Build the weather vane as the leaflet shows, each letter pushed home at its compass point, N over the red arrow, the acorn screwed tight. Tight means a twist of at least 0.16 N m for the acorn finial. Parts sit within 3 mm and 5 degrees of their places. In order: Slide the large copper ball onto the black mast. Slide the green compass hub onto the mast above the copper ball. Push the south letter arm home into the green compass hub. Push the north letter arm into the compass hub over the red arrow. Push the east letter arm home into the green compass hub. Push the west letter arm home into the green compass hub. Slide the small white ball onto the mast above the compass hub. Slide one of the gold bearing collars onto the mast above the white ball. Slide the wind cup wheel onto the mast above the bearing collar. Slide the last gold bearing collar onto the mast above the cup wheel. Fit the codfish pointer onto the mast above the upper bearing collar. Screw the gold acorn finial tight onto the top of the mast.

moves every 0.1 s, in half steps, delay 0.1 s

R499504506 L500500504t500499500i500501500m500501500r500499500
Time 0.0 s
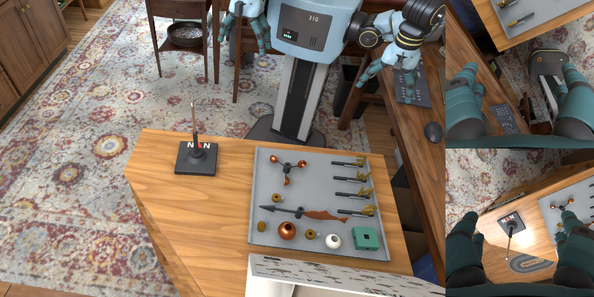C548 R517613449500600500586500448112t519434631i519566631m481566631r481434631e518595517 L615635426500600500414500552111t519566631i519434631m481434631r481566631e675597472

R490512515498492502500 Lt500488500i500512500m500512500r500488500
R476526529492478503500 Li500512500m500512500
R464538546487466506500 Lt500489500i500511500m500511500r500489500
R450552564481452506500 Lt500489500i500511500m500511500r500489500
R440562575477440505500 Lt500489500i500511500m500511500r500489500
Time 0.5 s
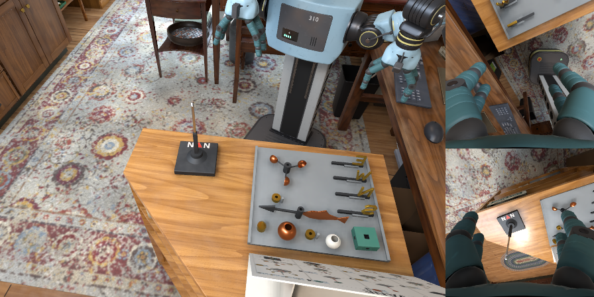C548 R513617453498600496591500459112t519434631i519566631m481566631r481434631e508591525 L615635426500600500414500552090t519553631i519446631m481446631r481554631e675597472

R433572583475432505500 Lt500489500i500511500m500511500r500489500
R431576584473428505500 Lt500499500i500502500m500502500r500498500
R431578586472426501500 L500502502t500490499i500516499m500516499r500484499
R429576586472426499500 Lt500497500i500504500m500504500r500496500
R427576586472428495500 Lt500499500i500501500m500501500r500499500
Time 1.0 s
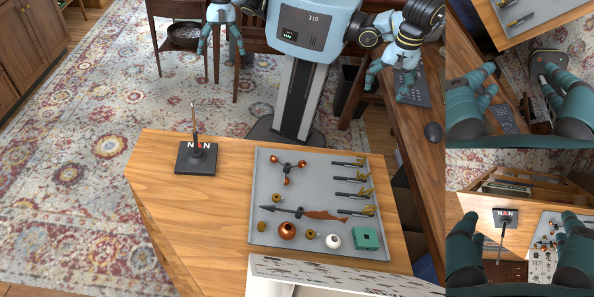C548 R499631468502597476600500506112t519434631i519566631m481566631r481434631e482594551 L615635427500600500414500552061t519539631i519461631m481461631r481539631e675597472

R425578584475428493500 Lt500502500i500498500m500498500r500502500
R426578582475428491500
R426578582475428487500
R426576582478428485500
R424576581478428483500
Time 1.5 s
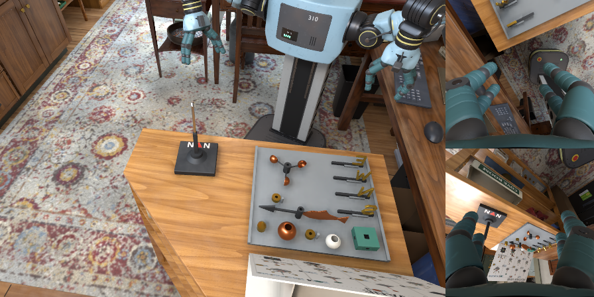C548 R484647484524590464584500555112t519434631i519566631m481566631r481434631e467616576 L615635427500600500414500552063t519540631i519461631m481461631r481539631e675597472

R424578579480428481500
R424578577482428480500
R428574574485432478500
R435566567488436480500e496510487
R454548549492454485500e496500483
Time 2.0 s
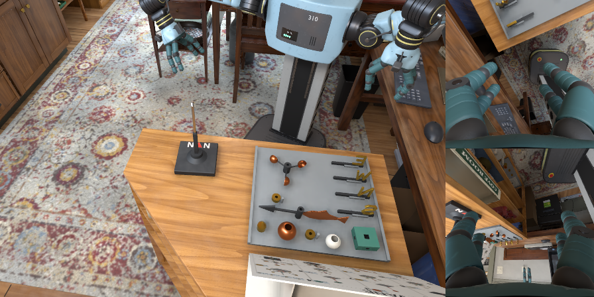C548 R469662500553580472547500588112t519434631i519566631m481566631r481434631e466630587 L615635427500600500414500552062t519540631i519461631m481461631r481539631e675597472

R476526527 L502500502
R493510511498488498500
hold
hold
hold
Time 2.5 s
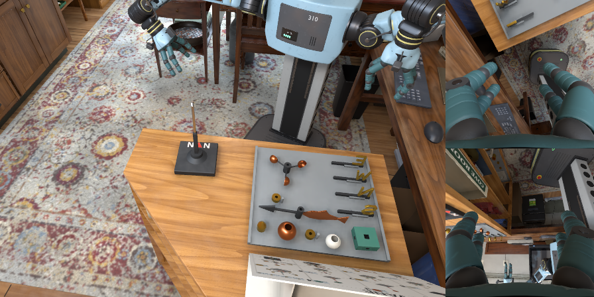C548 R465666505561576479532500595112t519434631i519566631m481566631r481434631e465630585 L615634427500600500414500552062t519540631i519461631m481461631r481539631e675597472

hold
R502502502
L504504502
hold
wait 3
B505501500
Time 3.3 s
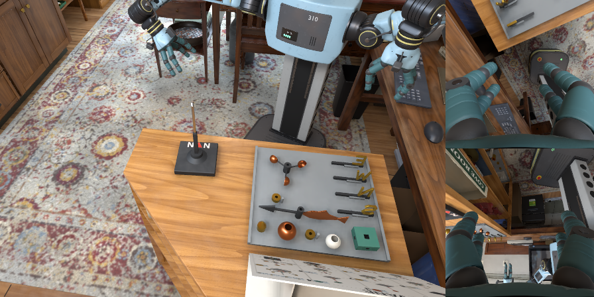C548 R465666505561576479532500595112t519434631i519566631m481566631r481434631e465630585 L615635427500600500414500552062t519540631i519461631m481461631r481539631e675598472

B515502500
B528504500
R499506494 B539506499
B548507499
B553507499
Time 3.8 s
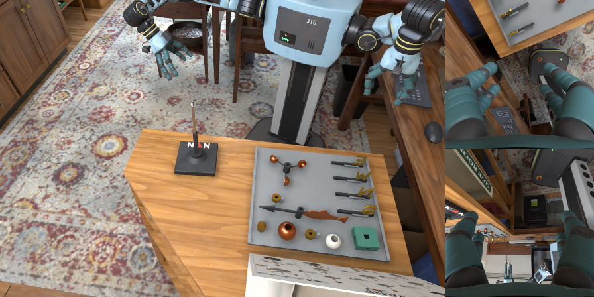C548 R461666496561576479532501595112t519434631i519566631m481566631r481434631e461630575 L611634418500600500414500552062t519540631i519461631m481461631r481539631e671597462

B554507500
B552507499
B547507499
B539506499
B528504500
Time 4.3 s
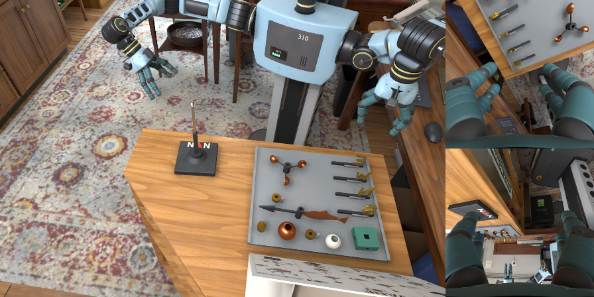C548 R449667470561576479533500595112t519434631i519566631m481566631r481434631e450630551 L599635391500600500415500552062t519540631i519461631m481461631r481539631e659598437

B515502500
hold
hold
hold
L500504498
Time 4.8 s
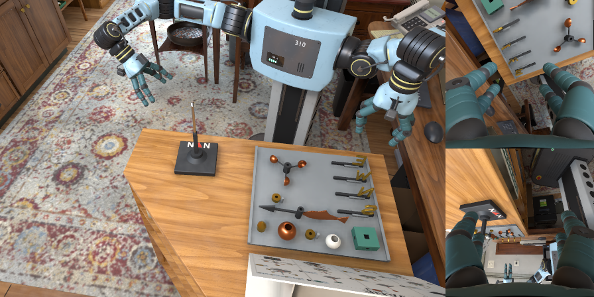C548 R447666464561576479533500595112t519434631i519566631m481566631r481434631e447630544 L597634385500600500415500552062t519540631i519461631m481461631r481539631e657598430

hold
hold
hold
hold
hold
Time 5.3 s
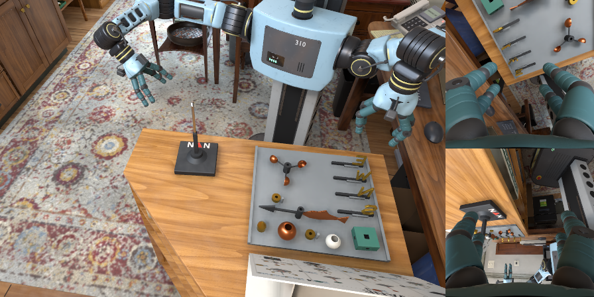C548 R447666463561576479533500595112t519434631i519566631m481566631r481434631e447630543 L597635384500600500415500552062t519540631i519461631m481461631r481539631e656598430

L509502495501500504500
L520502488503500512500e513508506
L533504478506500521500e525520509
L548508470506502533500e537532513
L559516459507504543500e547548514
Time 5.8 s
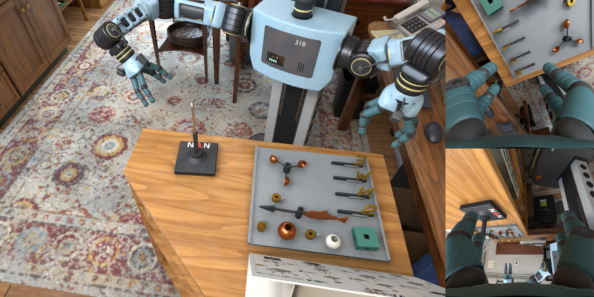C548 R447666463561576479533500595112t519434631i519566631m481566631r481434631e447630543 L600635382493600502415493552063t519540631i519461631m481461631r481539631e660601431

L564526451506508553500e553564513
L565540446505510561500e552580506
L556556440502516569500e545594497
L540572436497520572500e534610486
L514588433493526576500e517614474
